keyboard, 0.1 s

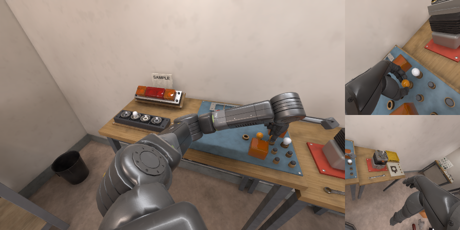R 394 148 2, 0 100 0, 93 0 36, 96, tips 15 -12 123, 21 106 124, 4 106 125, -13 107 122, -28 104 102. L 377 442 400, 1 100 0, -59 0 -81, 18, tips 14 -26 124, 24 -61 125, 7 -59 126, -10 -40 66, -22 -39 59. Base. Head 69 36. Camera 485, -5 60 79, 100 8 0

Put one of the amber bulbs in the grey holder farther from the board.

L> x16 thumb 0 -2 0 ring 0 0 -2
